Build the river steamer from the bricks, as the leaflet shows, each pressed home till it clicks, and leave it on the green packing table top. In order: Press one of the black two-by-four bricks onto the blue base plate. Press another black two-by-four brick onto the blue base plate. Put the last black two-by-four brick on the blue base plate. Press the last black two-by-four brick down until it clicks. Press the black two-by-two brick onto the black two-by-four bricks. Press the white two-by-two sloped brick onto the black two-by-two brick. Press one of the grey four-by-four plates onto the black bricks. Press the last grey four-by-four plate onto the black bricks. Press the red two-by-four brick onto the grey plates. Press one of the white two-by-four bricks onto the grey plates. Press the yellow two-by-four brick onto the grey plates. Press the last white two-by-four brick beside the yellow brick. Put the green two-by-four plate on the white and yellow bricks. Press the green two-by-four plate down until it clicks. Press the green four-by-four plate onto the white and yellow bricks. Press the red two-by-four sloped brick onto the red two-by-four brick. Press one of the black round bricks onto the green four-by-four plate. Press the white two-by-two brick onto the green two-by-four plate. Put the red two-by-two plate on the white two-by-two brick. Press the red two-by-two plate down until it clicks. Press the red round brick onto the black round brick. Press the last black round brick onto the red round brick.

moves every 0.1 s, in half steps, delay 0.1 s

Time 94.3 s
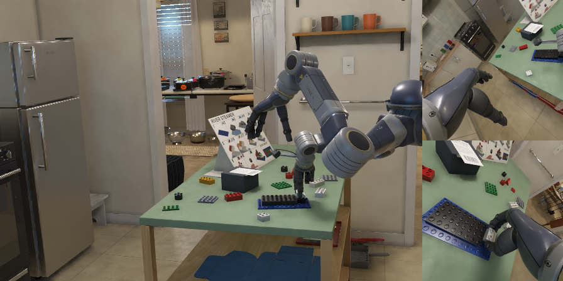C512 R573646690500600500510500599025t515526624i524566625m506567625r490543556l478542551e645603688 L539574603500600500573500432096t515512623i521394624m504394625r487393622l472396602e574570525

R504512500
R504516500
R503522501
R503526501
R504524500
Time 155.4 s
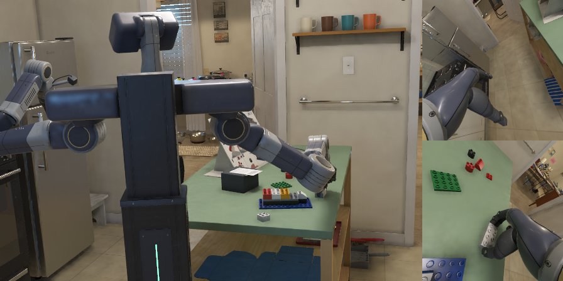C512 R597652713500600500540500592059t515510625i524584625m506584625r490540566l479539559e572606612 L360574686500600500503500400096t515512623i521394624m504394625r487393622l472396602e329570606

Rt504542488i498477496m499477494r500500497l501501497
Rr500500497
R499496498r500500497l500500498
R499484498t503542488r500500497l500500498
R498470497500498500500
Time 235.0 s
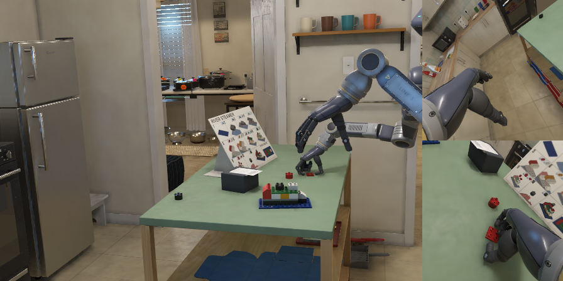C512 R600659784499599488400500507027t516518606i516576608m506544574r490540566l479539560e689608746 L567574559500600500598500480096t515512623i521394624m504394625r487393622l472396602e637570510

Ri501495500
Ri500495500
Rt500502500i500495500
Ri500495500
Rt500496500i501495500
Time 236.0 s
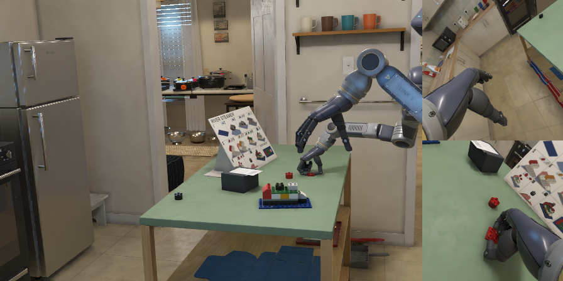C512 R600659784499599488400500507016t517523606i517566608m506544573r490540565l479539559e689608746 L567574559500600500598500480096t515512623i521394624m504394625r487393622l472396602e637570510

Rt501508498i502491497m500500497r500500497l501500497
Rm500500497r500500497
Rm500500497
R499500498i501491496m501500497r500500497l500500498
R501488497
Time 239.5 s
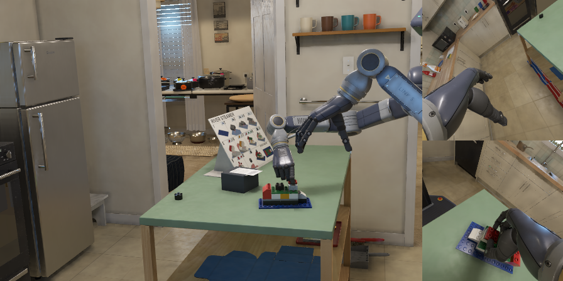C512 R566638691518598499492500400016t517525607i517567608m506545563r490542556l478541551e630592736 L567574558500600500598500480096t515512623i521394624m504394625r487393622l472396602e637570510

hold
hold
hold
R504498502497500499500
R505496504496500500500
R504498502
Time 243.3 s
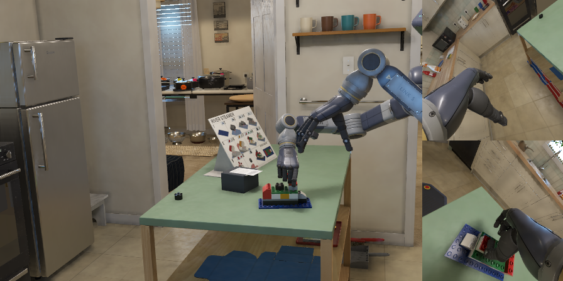C512 R566638685500600501492501400019t517523604i517572608m506543574r490540566l478539560e635596738 L567574558500600500598500480096t515512623i521394624m504394625r487393622l472396602e637570510

R503516498
R503498498t499496504
R503488501t499496504
R503482501t499497504
R504474510
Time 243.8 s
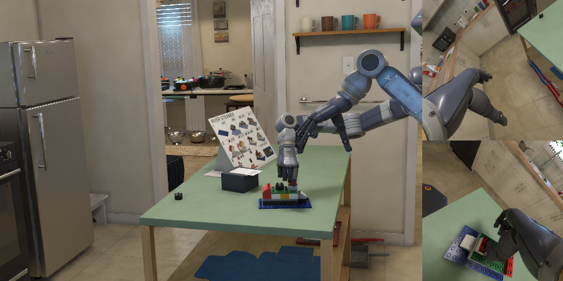C512 R566637684500600501492501400022t517520607i517572608m506543574r490540566l478539560e634596738 L567574558500600500598500480096t515512623i521394624m504394625r487393622l472396602e637570510

R506468525t500501499e504478514
R507472526t501503497e506482513
R504486514
hold
hold
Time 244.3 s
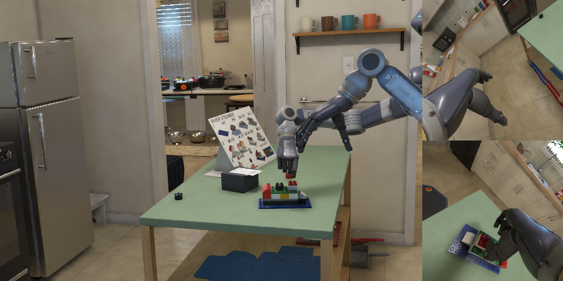C512 R566631688500600500492500400022t517521607i517572608m506543574r490540566l478539560e636592741 L567574558500600500598500480096t515512623i521394624m504394625r487393622l472396602e637570510

hold
Rt500500501i500501502m500500501
Rt501495509i500508511m499501512
Rt503484516i502520517m498513534
Rt500475516i506530513m499544547
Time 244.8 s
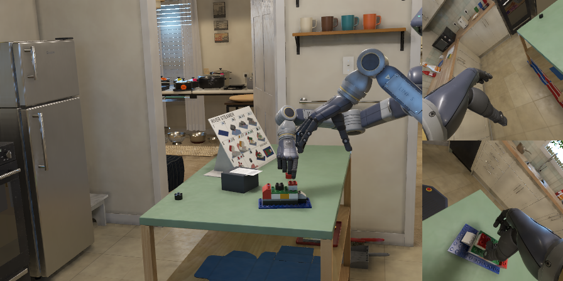C512 R566631688500600500492500400026t517519611i516577615m506543581r490540566l478539560e635592741 L567574558500600500598500480096t515512623i521394624m504394625r487393622l472396602e637570510

Rt497473508i504525505m501558538
Rt498481501i505512500m502551517
Rt498491499i503503500m502522502
Rm501510500
Rt499499500i501501500m500504500
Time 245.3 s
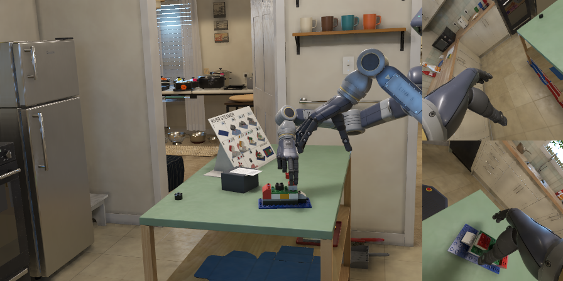C512 R566631688500600500492500400096t516489623i523606624m506602625r490540566l478539560e635592741 L567574558500600500598500480096t515512623i521394624m504394625r487393622l472396602e637570510

Rt500499500
Rt500499500
R504496514500504500500t500513501i500492501m500491500
R507492538500510500500t500511501i500488501m500488500
R510490565498518501500t500513501i500488501m500488500
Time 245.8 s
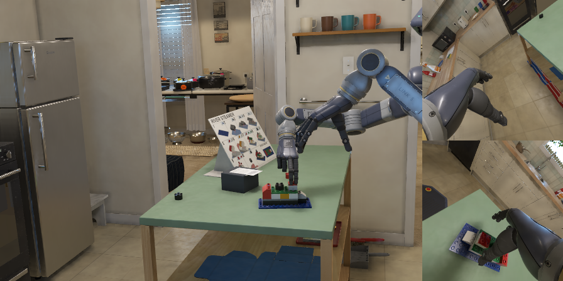C512 R566630690500600500490500401094t515492624i523601625m506602625r490540566l478539560e636592741 L567574558500600500598500480096t515512623i521394624m504394625r487393622l472396602e637570510

R512492587498524501500t500508500i500489500m500488500e545498530
R514496600500526500500t500506499i500488500m500488500e548494531
R513500603500528500500t500509499i500489500m500488500e544498524
R513504603500528500500t500509500i500489500m500489500e541502519
R513506603502528499500t500510500i500496500m500495500e537500517
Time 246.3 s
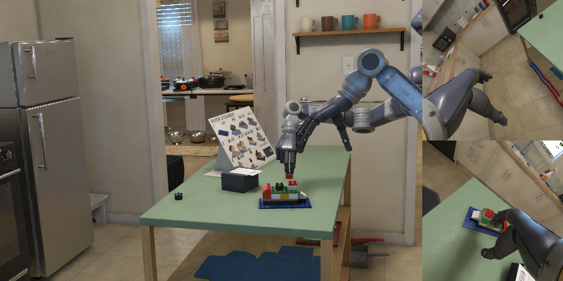C512 R569629716500600499466499406060t515508625i523583626m506583625r490540566l478539560e648592749 L567574558500600500598500480096t515512623i521394624m504394625r487393622l472396602e637570510

R512508601502528499500t500504500i500496500m500496500e533496515
R512510601500526500500t500503500m500498500e528496511
R512514601501526502500t500499500i500499500m500499500e524498508
R514518600501528502500t500504500i500497500m500497500l501500499e520498509
R514520600500528500500t500502500i500499500m500499500l501500500
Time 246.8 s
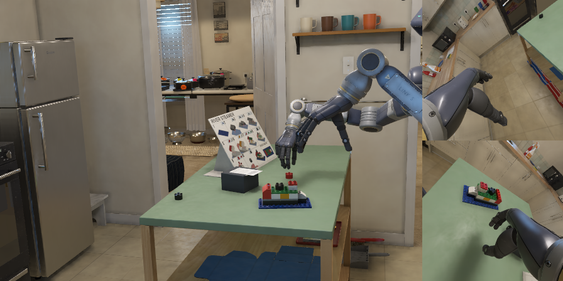C512 R572633744500600500443500418049t515514625i523578626m506578625r490540566l478539560e658592753 L567574559500600500598500480096t515512623i521394624m504394625r487393622l472396602e637570510

R513522598502528499500t500505499i500497499m500498499
R512528597502528499500t500501500i500501500m500501500
R512534594501528502500
R510536579501524502500e493496500
R508536554502518499500t500499500e490494499
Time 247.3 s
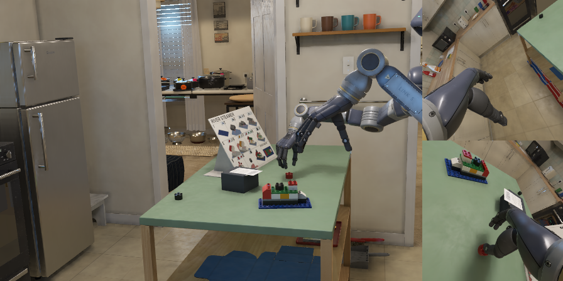C512 R575641771500600499423499436044t515517625i523577626m506577625r490540566l479539560e660592753 L567574559500600500598500480096t515512623i521394624m504394625r487393622l472396602e637570510

R505526530502512499500
R502512511
hold
hold
R502512499t500504500i500496500m500497500
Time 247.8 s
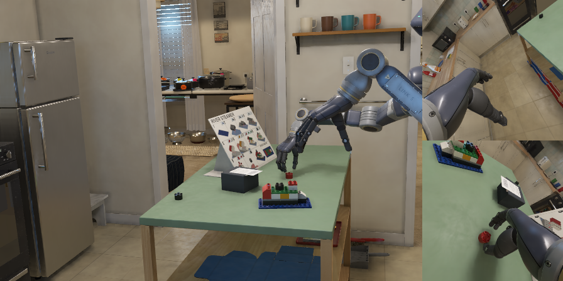C512 R576646777500600500419500442045t515516624i523577626m506577625r490540566l479539560e658592753 L567574559500600500598500480096t515512623i521394624m504394625r487393622l472396602e637570510

R502526499t500507499i500496499l500500499
R501530497t500503500i500497500l500499500
R501524497t500504500i500495500m500495500l500499500
R502512499t500503500m500495500l500500501
Ri500495500m500495500
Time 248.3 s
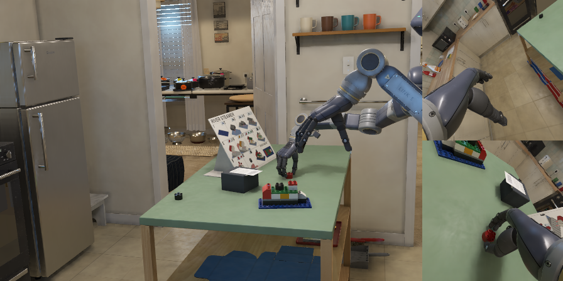C512 R576652777500600500419500442035t515522624i523572626m506572625r490540566l479538560e657594751 L567574559500600500598500480096t515512623i521394624m504394625r487393622l472396602e637570510

Rt500504500i500495500m500495500
Ri500495500m500495500
Rt500503500i500495500m500495500
Rt500501500i500498500m500499500
Rt501513497i499494498m500495498r500500499l500500498
Rt502525492i498488496m500490495r500500497l501500497
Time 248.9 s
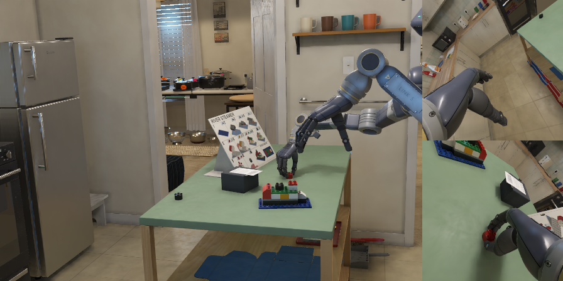C512 R576652777500600500419500442027t515524625i524566626m506566626r490540566l479539560e657594751 L567574559500600500598500480096t515512623i521394624m504394625r487393622l472396602e637570510

Rt503532489i498485495m499486494
Rt503530489i498485495r500500497l501501497
Rt503530489i498484495r500500497
R502496499l501500498
R502486499m500486494r500500497l500500498
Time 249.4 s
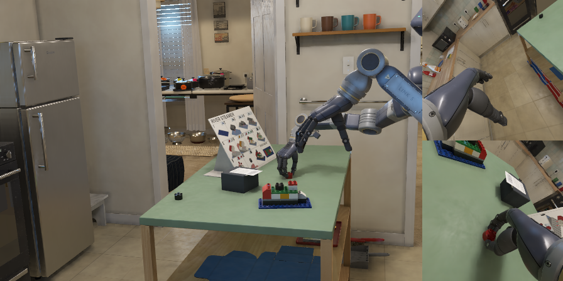C512 R576652777500600500419500442023t515527624i524566625m505565625r490540562l479540556e657594751 L567574559500600500598500480096t515512623i521394624m504394625r487393622l472396602e637570510

R501470494500498500500
R496452472500488500500i498483494r500501497l500500498
R489440445500478500500
R481444422500474500500r500501498l500501498e493486504
R479454407500472500500e491490501
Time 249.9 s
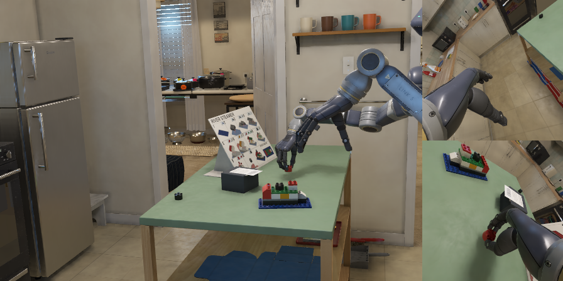C512 R574641769500600500426500433023t515527624i524565625m506565625r490541558l479540553e658592753 L567574559500600500598500480096t515512623i521394624m504394625r487393622l472396602e637570510

R477462401500470500500e483494496
R475470397498470501500r500501499l500501499e473498491
R475476397498470501500e466498488
R477482396500470500500e463498486
R476484395500472500500r499501499e456498483
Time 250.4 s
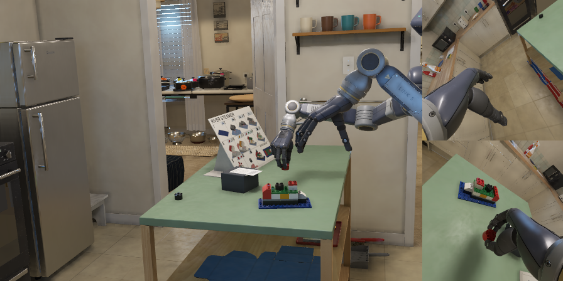C512 R567632741500600500448500415023t515527624i524565625m506565625r490542557l478541551e653591751 L567574559500600500598500480096t515512623i521394624m504394625r487393622l472396602e637570510

R476486395497472499500e451496479
R477490396497470499500e448494474
R477492396500470500500e445494469
R475492397500472500500e441492464
R475494397500472500500e441490459
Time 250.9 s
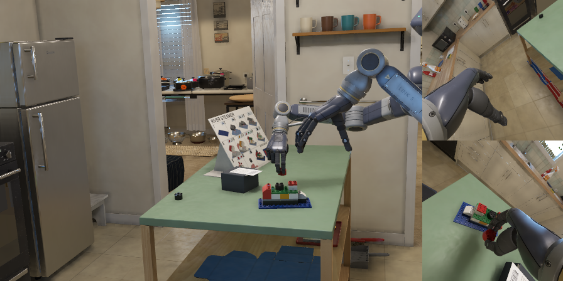C512 R559630711500600500474500403023t515527624i524565625m506565625r489542556l478541551e640589745 L567574558500600500598500480096t515512623i521394624m504394625r487393622l472396602e637570510

R479496407498474501500
R482498424498478501500
R491504456
R500512488501496502500
hold
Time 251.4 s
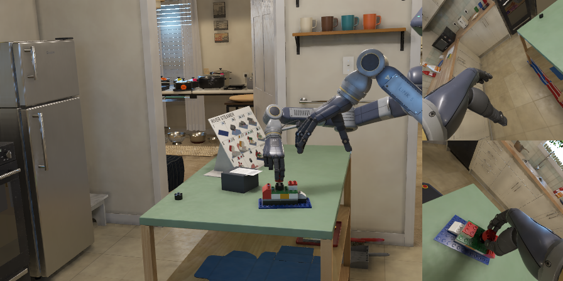C512 R554630692500600500492500400023t515527624i524565625m506565625r489542556l478541551e627588735 L567574558500600500598500480096t515512623i521394624m504394625r487393622l472396602e637570510

hold
hold
hold
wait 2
R504500502
hold
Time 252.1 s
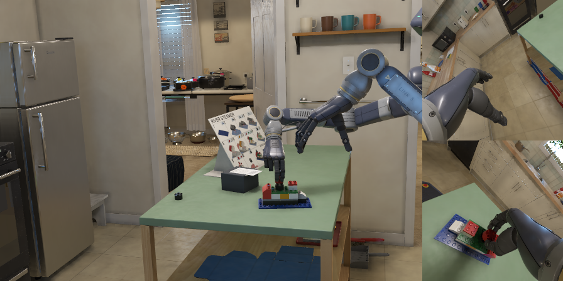C512 R554631692500600500493500400023t515527624i524565625m506565625r489542556l478541551e627588735 L567574558500600500598500480096t515512623i521394624m504394625r487393622l472396602e637570510

hold
hold
R503502501500504500500
R504504502499506498500
R504506502
R501506502
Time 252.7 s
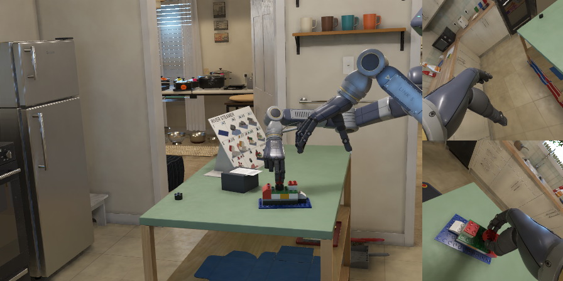C512 R555632692500600500490500400023t515527624i524565625m506565625r489542556l478541551e628589735 L567574558500600500598500480096t515512623i521394624m504394625r487393622l472396602e637570510

R501504502
hold
hold
R503510501501502502500
R503518501
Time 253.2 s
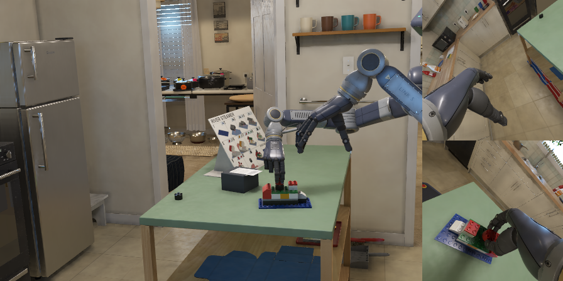C512 R555632692500600500490500401023t515527624i524565625m506565625r489542556l478541551e628589735 L567574558500600500598500480096t515512623i521394624m504394625r487393622l472396602e637570510

R503524501
R501526502t504530488m500487495r500501500
R501526502
hold
hold
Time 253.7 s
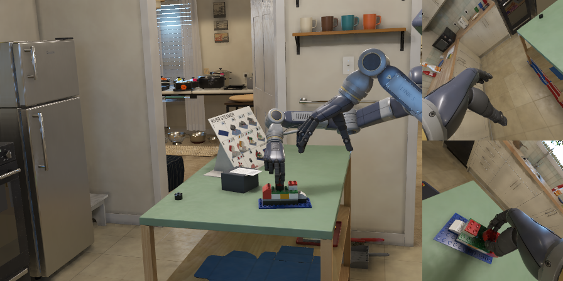C512 R555634692499600500489500401023t515526624i524564625m506565624r490543556l478541551e628591735 L567574558500600500598500480096t515512623i521394624m504394625r487393622l472396602e637570510

R502512503t501516496i498492498m499493498
R502500503t500500501i499500500m499500500e499494503
R501500502t500498500i500501500m500501500e500492504
R504496502t500500499
R504476502t500500499i500501500m501501500
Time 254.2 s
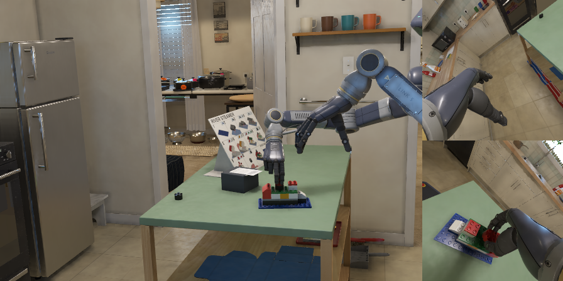C512 R554634692500600500489500401027t515524624i524566625m506566624r490543556l478541551e628590736 L567574558500600500598500480096t515512623i521394624m504394625r487393622l472396602e637570510

R502460506498502501500t500499500i500502500m500502500
R493466523498518501500t500492500i500510500m500510500r500498503l500499501
R484482546500536500500t500492501i500510500r500499503l501497503
R476488560500546500500m500508501r500498506l501498505
R474490564500550500500t500498501r500500504l501499503
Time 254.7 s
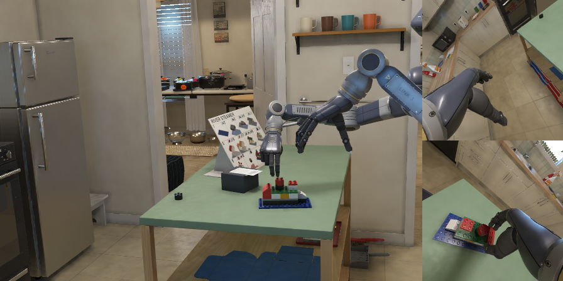C512 R552627699500600500471500404043t515517624i524576625m506575625r490542559l478539553e630587738 L567574558500600500598500480096t515512623i521394624m504394625r487393622l472396602e637570510

R474494564500550500500l500500502e522492519
R476500560500548500500r500500502l500500502e521492518
R482508547500540500500r500500502
R489512531501528502500r500500502
R495508515501514502500r500500502l501500502
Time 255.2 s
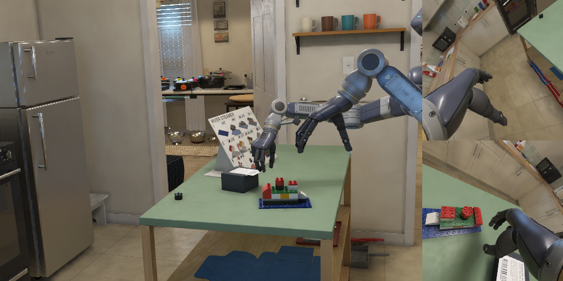C512 R545627715500600500433500426045t515516625i524577625m506577625r490541563l478539557e635587743 L567574558500600500598500480096t515512623i521394624m504394625r487393622l472396602e637570510

hold
hold
Rr500499501l500500501
hold
B501505501
B502514502
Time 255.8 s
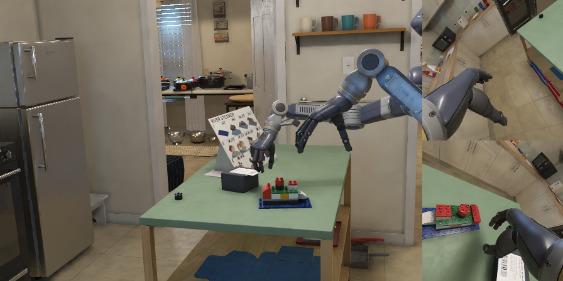C512 R544628715500600500431500428045t515516625i524577625m506577625r490540566l478539560e636587744 L567574558500600500598500480096t515512623i521394624m504394625r487393622l472396602e637570510

B503525503
B505534504
B506542506
R500498496 B507549507
B508555507
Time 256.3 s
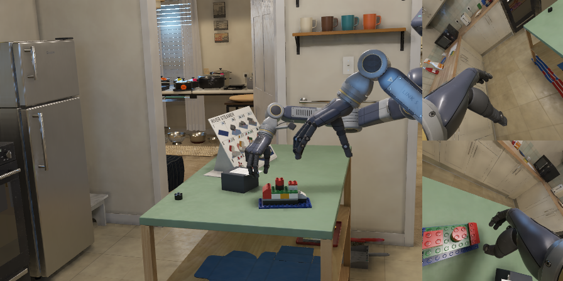C512 R537628696500600500432500427045t515516625i524577625m506577625r490540566l478539560e629587729 L562574539500600500598500481096t515512623i521394624m504394625r487393622l472396602e634570495

B509559507
B509561508
B509562508
B508562508
B508560508
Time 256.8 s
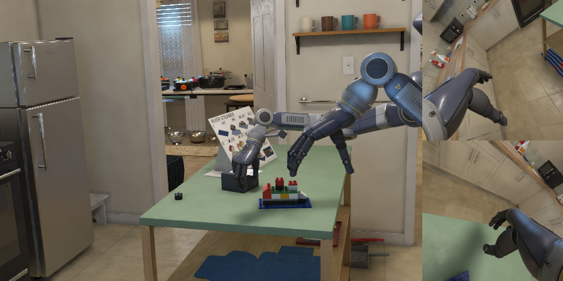C512 R523628660500600500434500425045t515516625i524577625m506577625r490540566l478539560e615587695 L553574504500600500599500484096t515512623i521394624m504394625r487393622l472396602e627570462

B508556508
B507550507
B506543505
B505535504
B504526504
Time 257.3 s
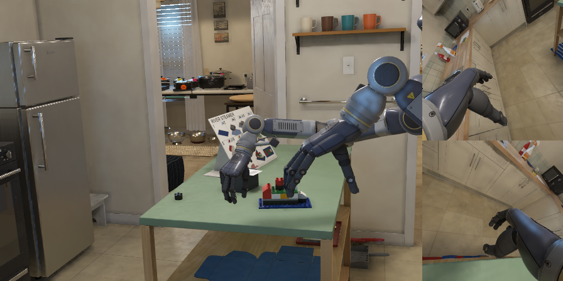C512 R513628628500600500436500423045t515516625i524577625m506577625r490540566l478539560e604587665 L547574473500600500599500487096t515512623i521394624m504394625r487393622l472396602e621570432

B502517503
B501507501
B504502497
B510503493
B518506488
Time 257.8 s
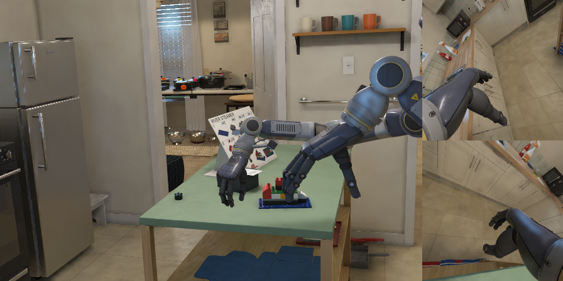C512 R511627623500600500436500423045t515516625i524577625m506577625r490540566l478539560e601587657 L545573467500600500599500487096t515512623i521394624m504394625r487393622l472396602e619570424

B526508483
B533511478
B539513474
B544514470
B549515468
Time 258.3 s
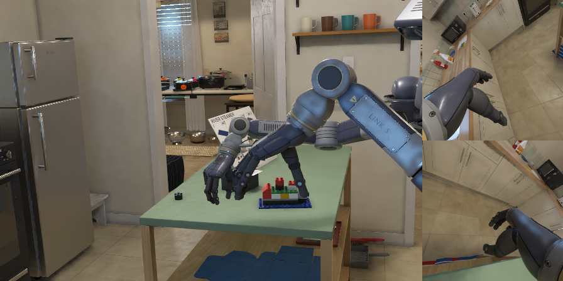C512 R499628631500600500430500429045t515516625i524577625m506577625r490540566l478539560e592587658 L520574474500600500598500479096t515512623i521394624m504394625r487393622l472396602e594570425

B552516466
B554517464
B556517462
B556517462
B555517464
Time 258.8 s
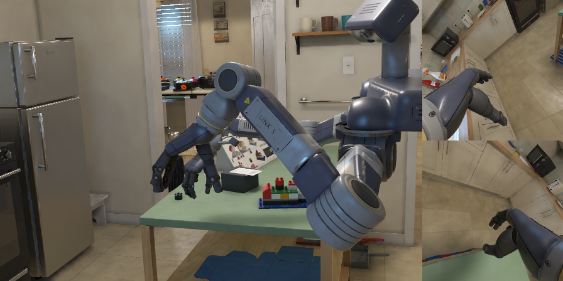C512 R481628648500600500421500439045t515516625i524577625m506577625r490540566l478539560e578587662 L480574490500600500594500465096t515512623i521394624m504394625r487393622l472396602e548570431

B552516465
B549515467
B545514470
B540513473
B534511477
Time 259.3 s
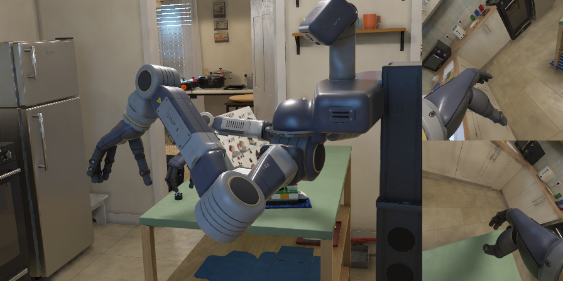C512 R467628667500600500414500450045t515516625i524577625m506577625r490540566l478539560e564587668 L446574509501600500589500454096t515512623i521394624m504394625r487393622l472396602e504570442

B527509482
B520507487
B512504491
B505501496
hold
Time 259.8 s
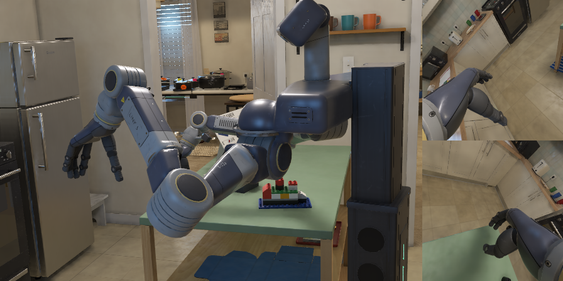C512 R461628675500600500411500455045t515516625i524577625m506577625r490540566l478539560e558587672 L432574519501600500586499449096t515512623i521394624m504394625r487393622l472396602e483570450

hold
hold
hold
R498500523500516500500
R499500548500532500500
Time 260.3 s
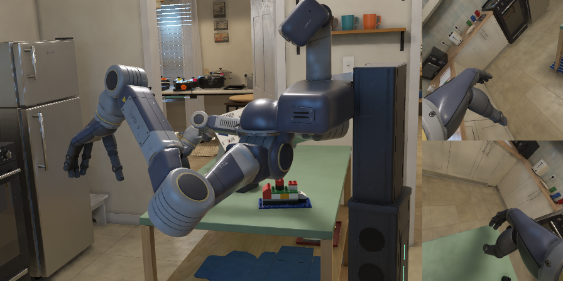C512 R462628676500600500410500456045t515516625i524577625m506577625r490540566l478539560e558587672 L432574519500600500586500449096t515512623i521394624m504394625r487393622l472396602e483570451

R500502571500546500500
R498506587500558500500
R496512590500562500500e499488503
R494516591501562502500e492486503
R495522589501564502500e485490498
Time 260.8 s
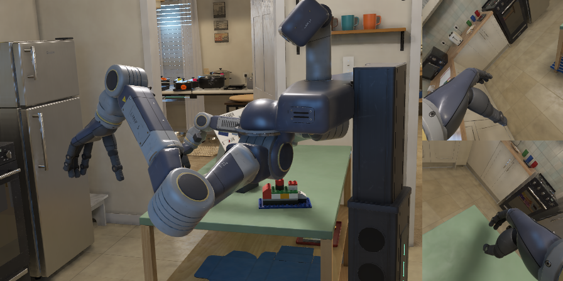C512 R460630698501600500400501505045t515516625i524577625m506577625r490540566l478539560e559586673 L432574519500600500586500449096t515512623i521394624m504394625r487393622l472396602e483570450

R495530586500564500500e474490493
R495544579502562499500
R496552569503560501500
R498550546503550501500
R500542526503536501500
